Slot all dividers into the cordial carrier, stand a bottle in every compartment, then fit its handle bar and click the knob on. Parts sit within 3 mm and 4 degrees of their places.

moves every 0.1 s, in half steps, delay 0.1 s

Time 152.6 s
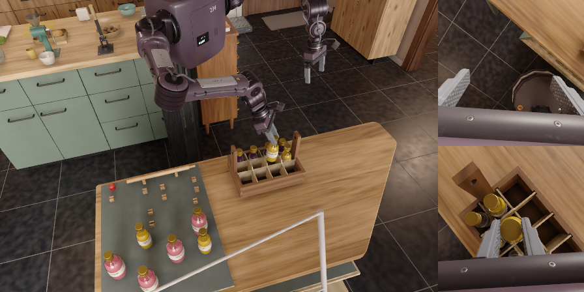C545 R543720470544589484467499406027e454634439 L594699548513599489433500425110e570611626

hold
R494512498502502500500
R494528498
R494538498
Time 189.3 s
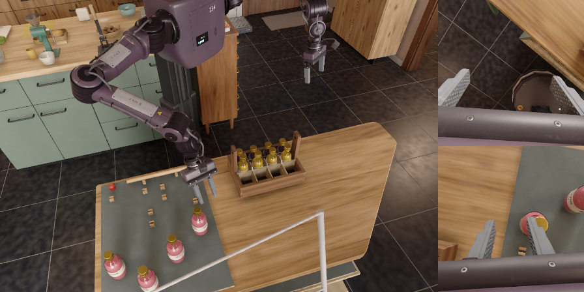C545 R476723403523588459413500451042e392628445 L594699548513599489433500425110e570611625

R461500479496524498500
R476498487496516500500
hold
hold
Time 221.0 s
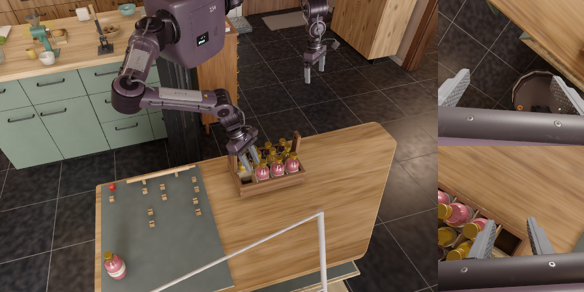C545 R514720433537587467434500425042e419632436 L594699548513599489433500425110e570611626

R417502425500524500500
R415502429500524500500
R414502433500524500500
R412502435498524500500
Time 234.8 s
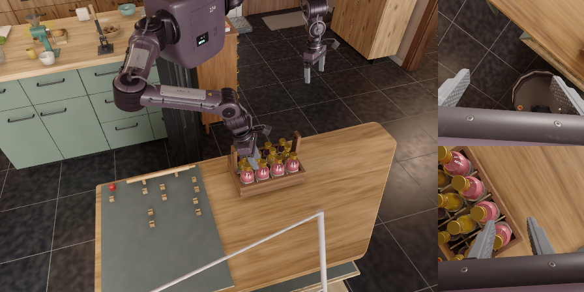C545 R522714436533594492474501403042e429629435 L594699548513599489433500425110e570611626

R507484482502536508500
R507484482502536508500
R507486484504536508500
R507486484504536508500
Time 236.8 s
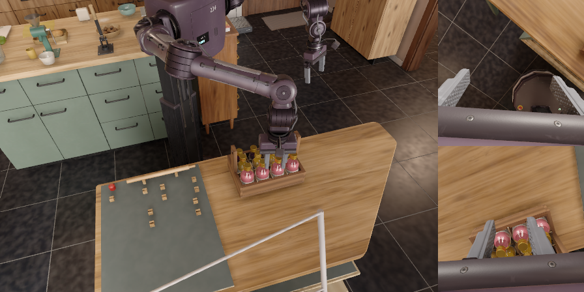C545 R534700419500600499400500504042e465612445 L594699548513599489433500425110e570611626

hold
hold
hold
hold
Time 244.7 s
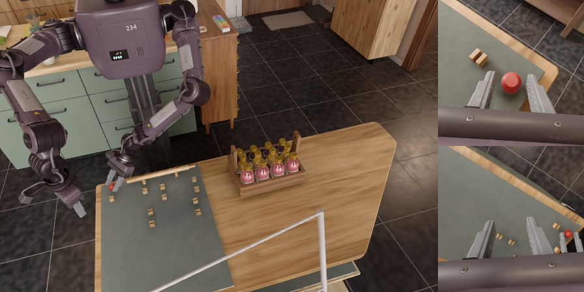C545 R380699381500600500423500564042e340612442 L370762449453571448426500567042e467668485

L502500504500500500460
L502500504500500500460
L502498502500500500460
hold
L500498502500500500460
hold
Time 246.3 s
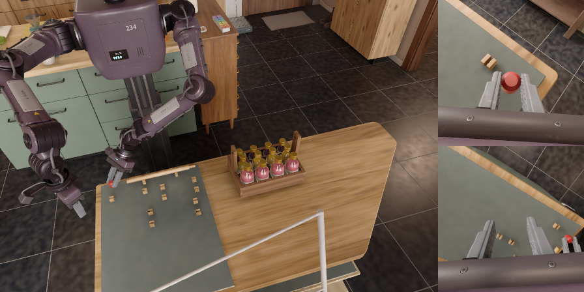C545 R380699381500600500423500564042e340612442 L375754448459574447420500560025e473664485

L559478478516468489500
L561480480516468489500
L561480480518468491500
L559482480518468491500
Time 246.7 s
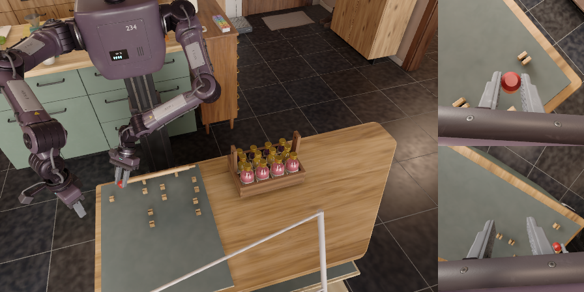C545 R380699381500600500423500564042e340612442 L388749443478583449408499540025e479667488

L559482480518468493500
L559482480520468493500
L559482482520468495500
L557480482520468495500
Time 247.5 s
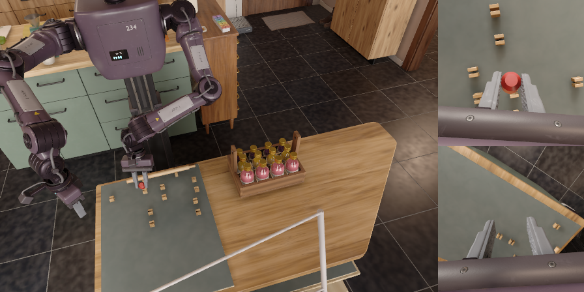C545 R380699381500600500423500564042e340612442 L412742434501595470400499495025e477673493

L553480484520470501500e497466470
L553480484518470503500e509446462
L555478482518468505500e515434459
L553478482518468507500e515432463
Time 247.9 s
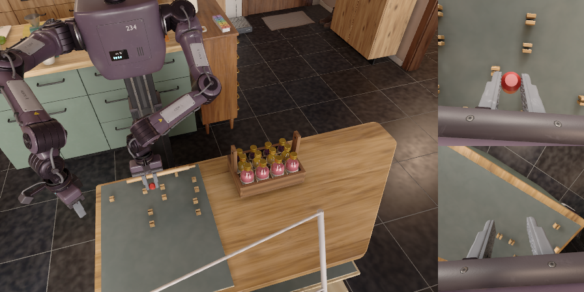C545 R380699381500600500423500564042e340612442 L425737429504599487405500468025e478663485

L553476482518468507500e513436470
L553476484518468507500e511444478
L551476484516470509500e507452482
L551476482516470511500e506458486
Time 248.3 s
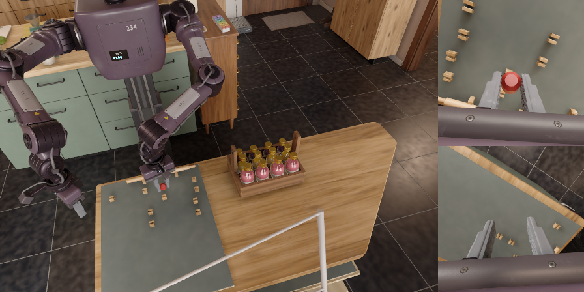C545 R380699381500600500423500564042e340611442 L436732425499600501416500446025e482650480

L551478482516468511500e502460488
L551478482514468512500e498466488
L549476482512468514500e496468486
L548476486512468514500e494470488
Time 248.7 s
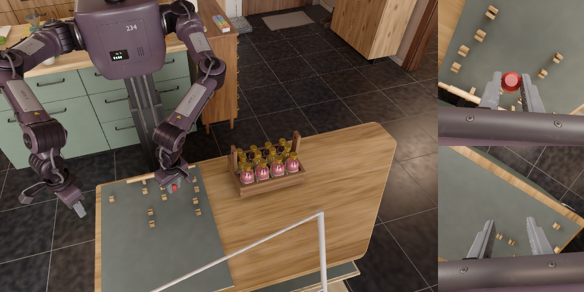C545 R380699381500600500423500564042e340612442 L446728421490599510429500429025e483644479

L548476492512470514500e494474492
L548476500511470516500e506480496
L548478506511468516500e516484505
L549476514509468518500e532486511
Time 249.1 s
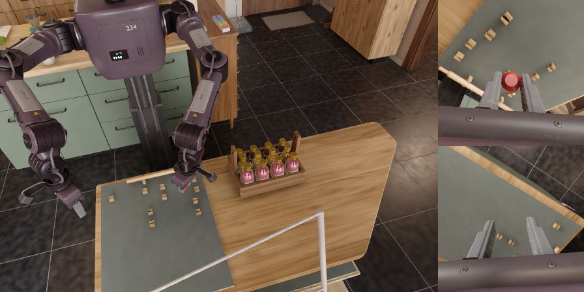C545 R380699381500600500423500564042e340611442 L456723418476596515448500414025e486639478

L547476522509468518500e543488523
L547476530507470518500e555488530
L545476538507470518500e566484544
L546474546505468520500e576486557
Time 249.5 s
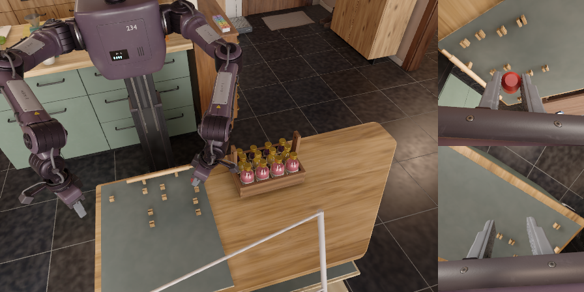C545 R380699381500600500423500564042e340611442 L467718423460591512470500404025e498636485

L546476554505468520500e574490569
L544476561503468520500e573494582
L542476567503470520500e565500592
L545474573501470520500e560506604
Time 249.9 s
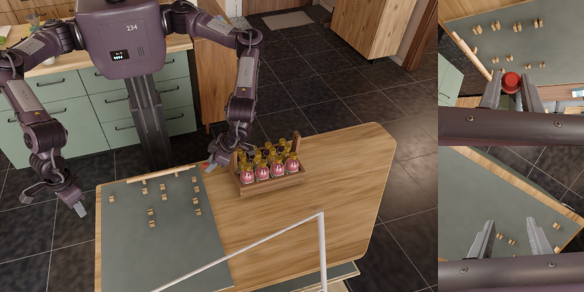C545 R380699381500600500423500564042e340611442 L477713434445584503495500400025e516633502

L545476575499468520500e552508612
L545476573499468520500e538506613
L538476565499472518500
L530480551496480514500
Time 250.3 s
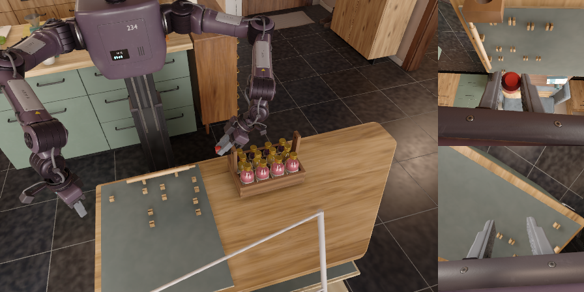C545 R380699381499600500423500564042e340611442 L489708452434574486521500402025e529633535

L517488531498488508500
L504494514500494504500
L498498502
hold
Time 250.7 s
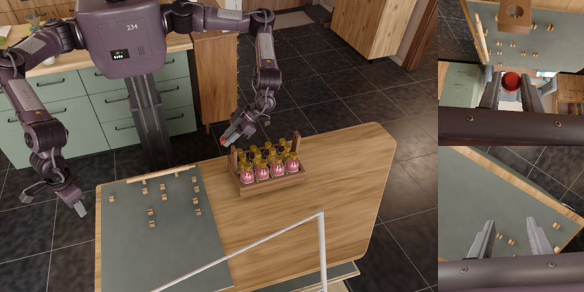C545 R380699381499600500423500564042e340612442 L491706456432570481527501404025e530632542

hold
hold
hold
L494498504
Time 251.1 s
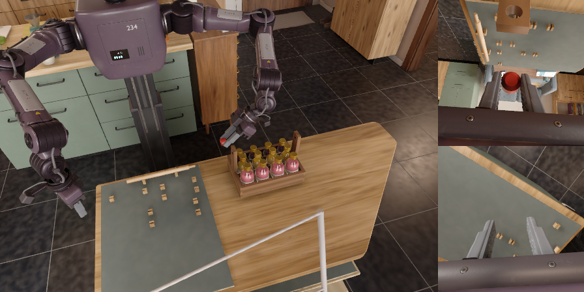C545 R380699381499600500423500564042e340612442 L491706456432570481527501404025e530632542

hold
hold
hold
B500502500
B500507500
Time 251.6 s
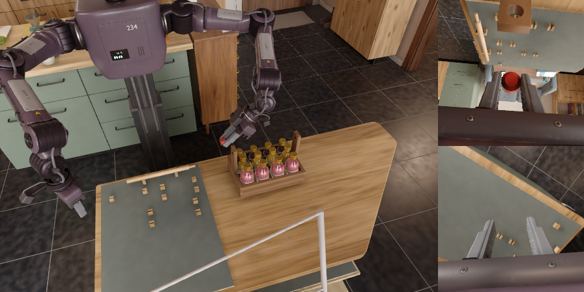C545 R380699381499600500423500564042e340612442 L491706456432571481527501404025e530632542

L498498502 B500515499
B500523499
B500530500
B500537500
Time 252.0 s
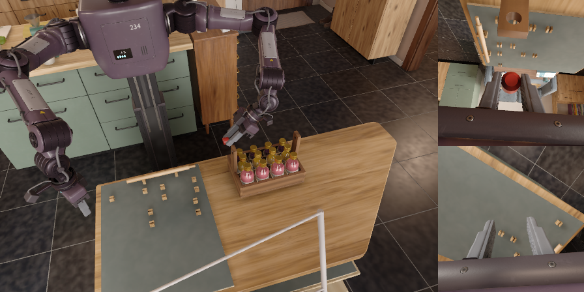C545 R384700383500600500423500564042e346612444 L495706457432571482527501404025e536632543

B500543500
B500548499
B500551499
B500554499
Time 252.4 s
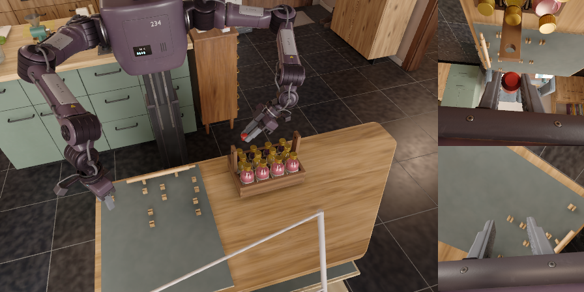C545 R403699388500600500423500564042e364612449 L514706462432571481527501404025e554632548

B500557500
B501558500
B501558499
L498498502 B500557499
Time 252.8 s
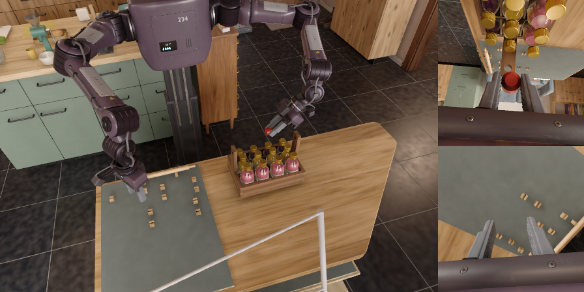C545 R430699395500600500423500564042e393612457 L541706469432571482527501404025e584632555

B500554499
B500551500
B500547500
B500541500
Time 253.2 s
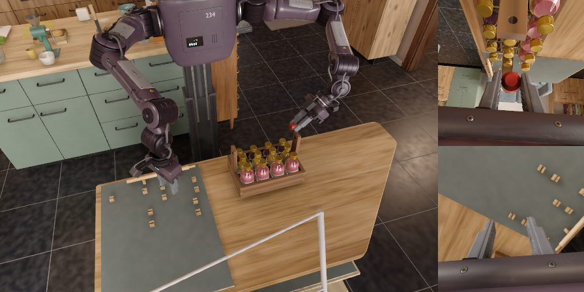C545 R453699401499600500424500564042e415612463 L564706475431570482526501404025e606632561

B500535499
B500529499
B500522500
B500514500
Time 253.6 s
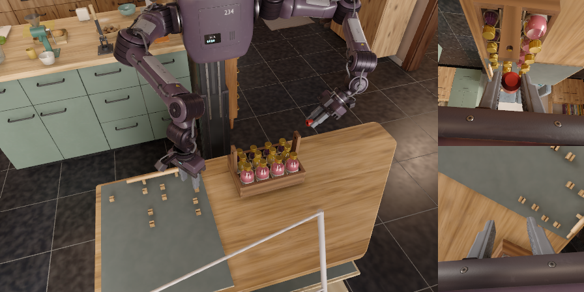C545 R465699405499600500424499565042e426612466 L577706478431570482526501403025e617632564

B500506500
hold
hold
hold
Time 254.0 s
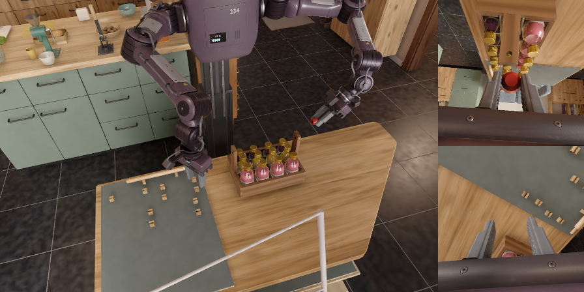C545 R469699405499600500424500565042e429612467 L580706479431570482526501403025e620632565

hold
hold
R483512521504504496500
R463530539510510490500 L496498502
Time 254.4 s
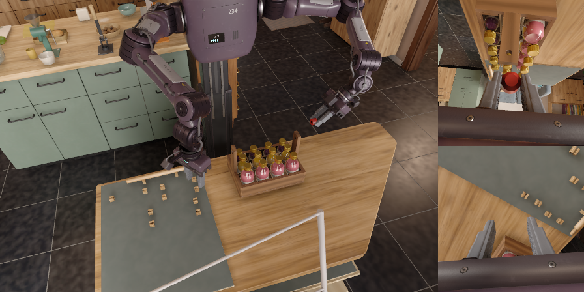C545 R469699405500600500424500565042e429612467 L580706479431571482526501403025e620632565

R444546556516516485500
R434552566517518483500
R434556568517520481500
R438554570517520479500
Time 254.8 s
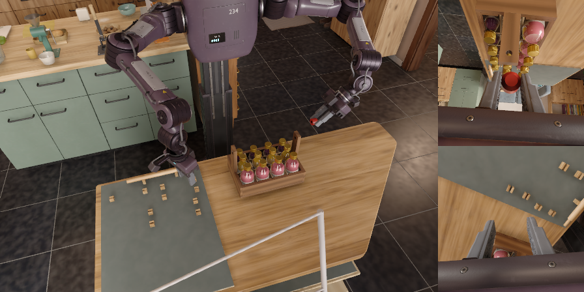C545 R459708416509599509431500572042e413617470 L580706479431571482526501403025e620632565

R440554570515520479500
R438554568515520479500
R438554566515518477500
R438554566513518478500
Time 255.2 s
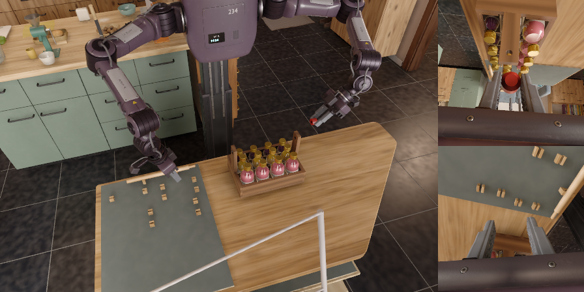C545 R445721431526595519443500582042e394625479 L580706479431571482526501403025e620632565

R438552566511520478500e446522550
R438552566511520478500
R438552566511520478500
R438552564511520478500
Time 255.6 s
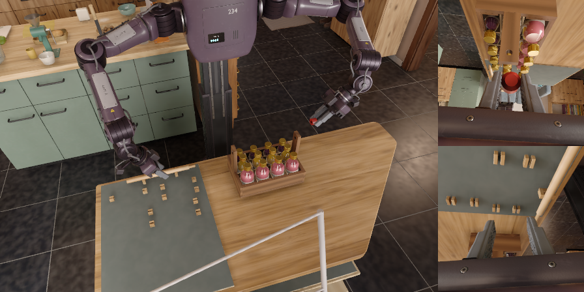C545 R431733445545587522455500590042e381630491 L579706479432571482526501403025e620632565

R438552562509520476500
R442550560507518476500
R452540550505516482500
R465528535504512486500
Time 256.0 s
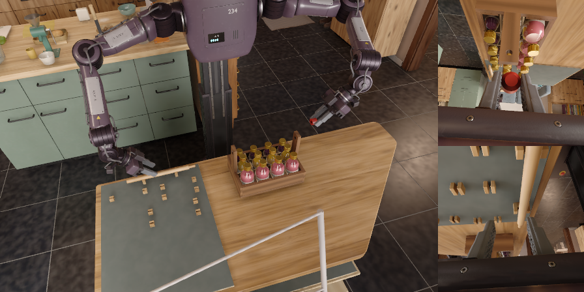C545 R418745458563575521469500595042e375635500 L579706479432571482526501403025e620632565

R483514521
hold
hold
hold
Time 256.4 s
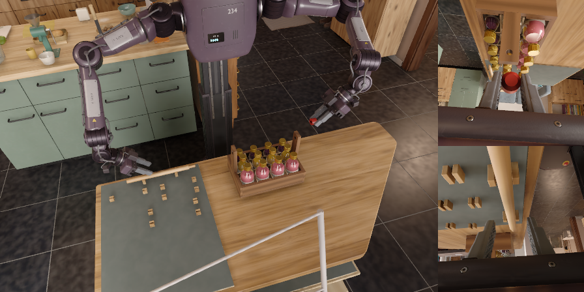C545 R413749463568571518474500597042e374637502 L579706479432571482526501403025e620632564

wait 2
R500498502
R502496500
hold
R502498502
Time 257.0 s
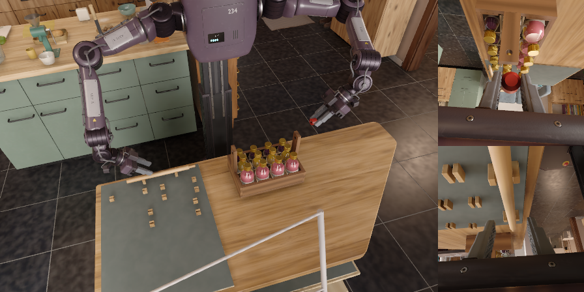C545 R414748462568571518474500597042e373637502 L579706479432571482526501403025e620632564

hold
hold
R498524502
R496550500
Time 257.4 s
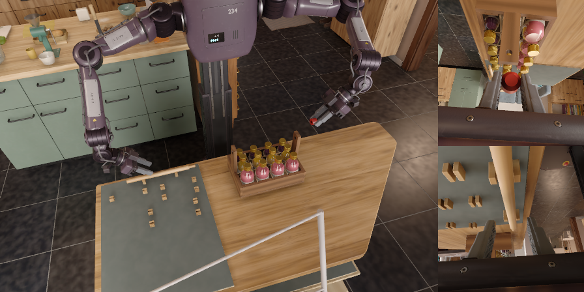C545 R414748463568571518474500597042e373637502 L579706479432571482526501403025e620632564

R498558502
R500550502
R500528502
R500508502
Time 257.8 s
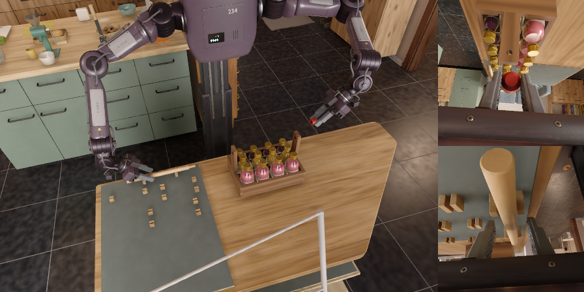C545 R413761462568570519474500597042e379646498 L579706479432571482526501403025e620632564

hold
hold
R500498502500500500460
R500498502500500500460
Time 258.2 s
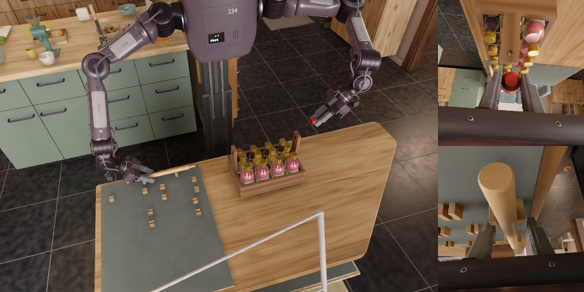C545 R413761463568571518474500597042e379646498 L579706479432571482526501403025e620632565

R500498502500500500460
hold
hold
R500498502498500500466
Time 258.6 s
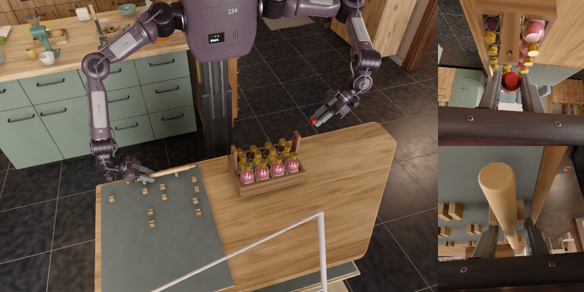C545 R413761463568571518474500597020e379646498 L579706479432571482526501403025e620632564

hold
R500498502500500500500
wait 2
R500496502
R500482502
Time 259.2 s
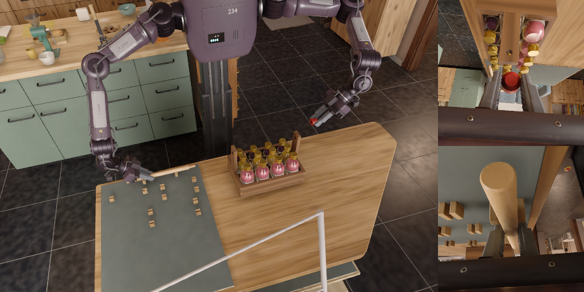C545 R413761462568571518474500597017e379646498 L579706479432571482526501403025e620632564

R502464502
R512458498
R526458491
R545452482
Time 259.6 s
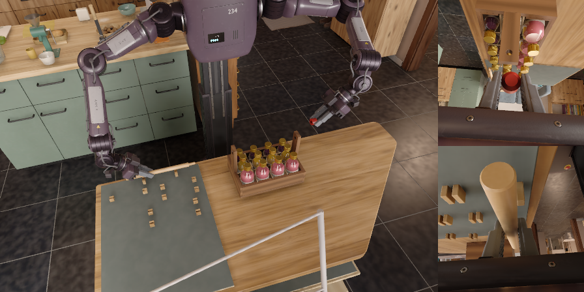C545 R415754462568571518474500597017e376640500 L579706479432571482526501403025e620632564

R561446476
R571444474e502478490
R571444472
R573444471
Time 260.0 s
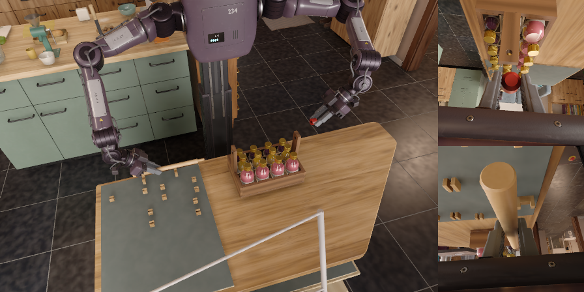C545 R426744457568571518474500597017e375636500 L579706479432571482526501403025e620632564

R573444471
R571444472
R569448474
R557458478
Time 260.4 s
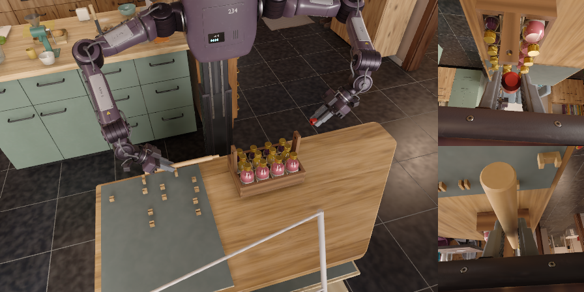C545 R442732450568571518474500597017e376634497 L579706479432571482526501403025e620632564

R539470485
R518482493
hold
R498498502
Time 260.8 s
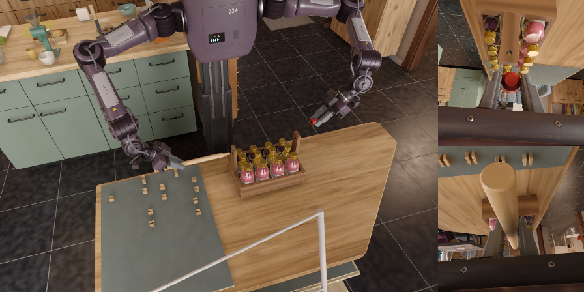C545 R452725446568571518474500597017e378633495 L580706479431571482526501403025e620632565

hold
hold
hold
R510500506
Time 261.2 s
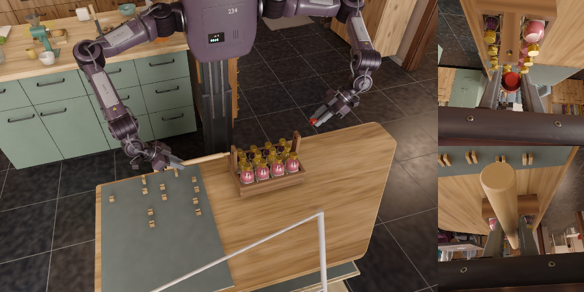C545 R452725446568571518474500597017e378633495 L579706479432571482526501403025e620632565

R520502509
R528500511
R530498511
R528498511
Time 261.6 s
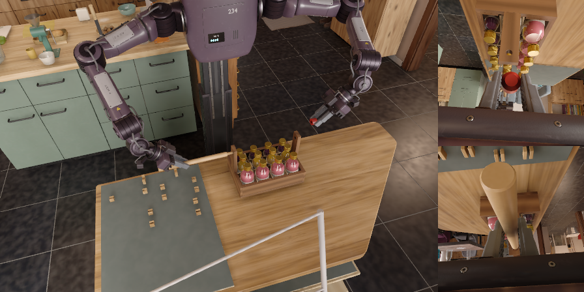C545 R457726448568571518474500597017e379634494 L579706479432571482526501403025e620632565

R526498509
R522498507
R518498507
R510500506
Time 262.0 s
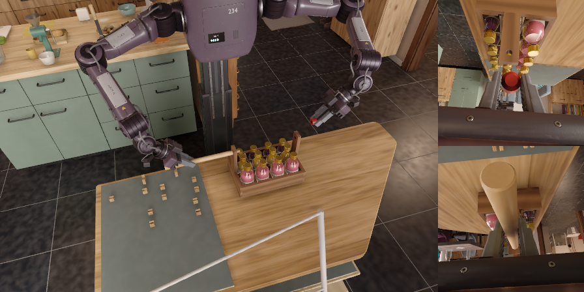C545 R462725449568571518474500597017e379635493 L579706479431571482526501403025e620632565

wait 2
R498498502
hold
R510498506
R528498511
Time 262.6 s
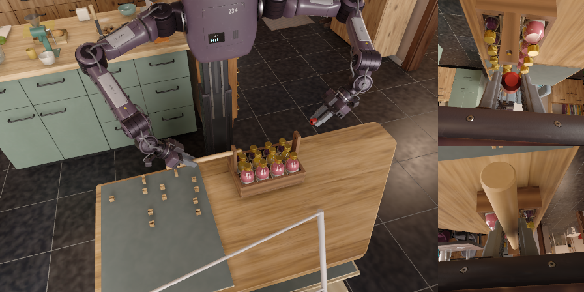C545 R463725449568571518474500597017e380635493 L579706479432571482526501403025e620632565

R549498514e515504483
R561498516e521506477
R567498520e523510477
R567500522
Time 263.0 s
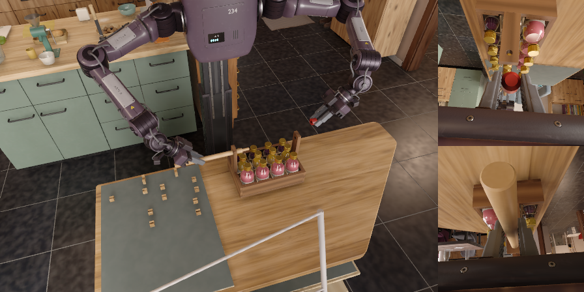C545 R472725452568571518474500597017e382636490 L579706479432571482526501403025e620632565

R565500520
R565500520
R557498516
R545498514
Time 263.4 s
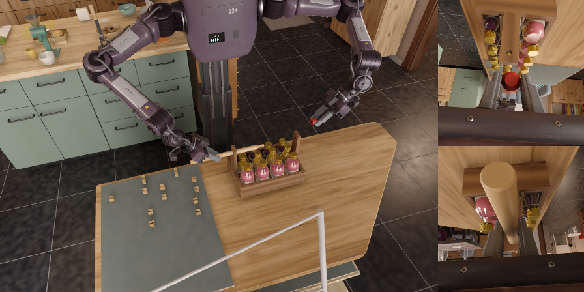C545 R487725456568571518474500597017e387639486 L580706479431571482526501403025e620632565

R528500509
R510500506
hold
hold
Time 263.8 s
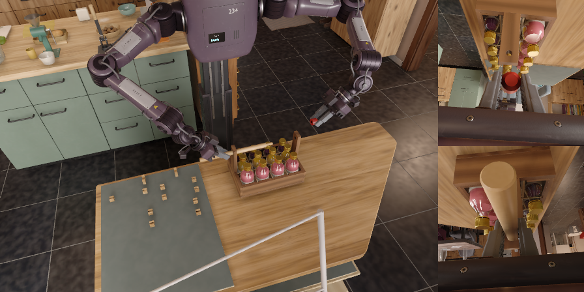C545 R494725458568571518474500597017e390641484 L580706479431571482526501403025e620632565

R498500502500500500540
R498500502500500500540
R498500502500500500540
R498500502500500500540
R498500502500500500540
R498498502500500500531
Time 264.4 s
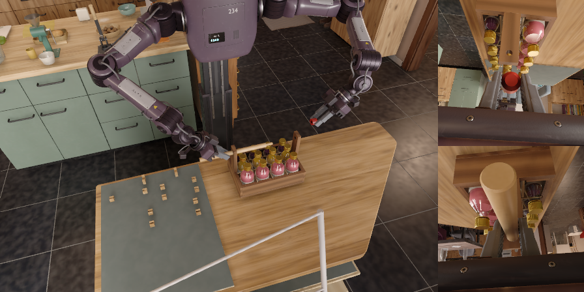C545 R494726458568571518474500597027e390641484 L580706479431571482526501403025e620632565

hold
hold
R508498504
R526498507498500502500
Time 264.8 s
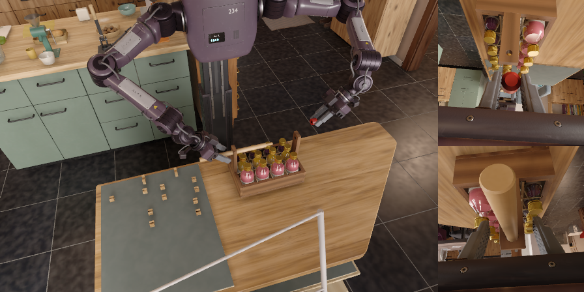C545 R494726458568571518474500597058e390641484 L580706479431571482526501403025e620632565

R546500512498500506500
R559500518498500508500e545504468
R565500520498500506500
R565498518498500506500
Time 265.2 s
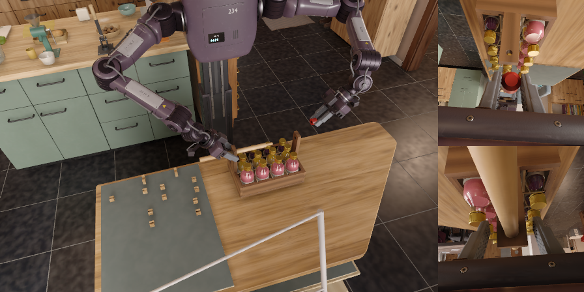C545 R503726460566573518474500597058e396642480 L580706479432571482526501403025e620632565

R557500518498500506500
R545500514498500506500
R526498511
R510496506
